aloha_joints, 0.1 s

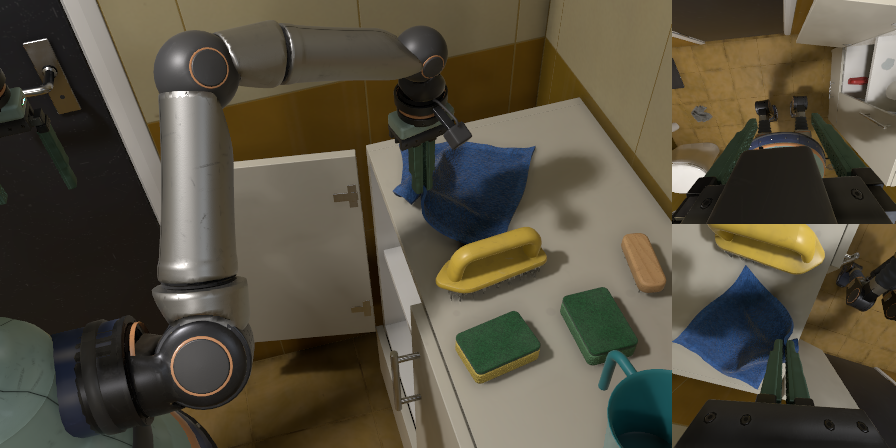R joints 138 8 114 90 39 68 90, 327 -552 946, 2 0 -100, -22 97 0, 4. L joints 135 4 -95 78 -46 97 -105, 346 -37 1084, 0 0 -100, 0 -100 0, 80. Torso joints 228. Camera -378 -351 1686, 67 -6 -74, -21 -97 -11
[2.354, 0.063, -1.661, 1.361, -0.796, 1.699, -1.827, 1.00, 2.406, 0.139, 1.986, 1.572, 0.678, 1.193, 1.570, 0.05, 0.228]

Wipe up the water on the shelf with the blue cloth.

[2.354, 0.065, -1.661, 1.362, -0.796, 1.698, -1.827, 1.00, 2.410, 0.004, 2.013, 1.620, 0.710, 1.239, 1.631, 0.03, 0.228]
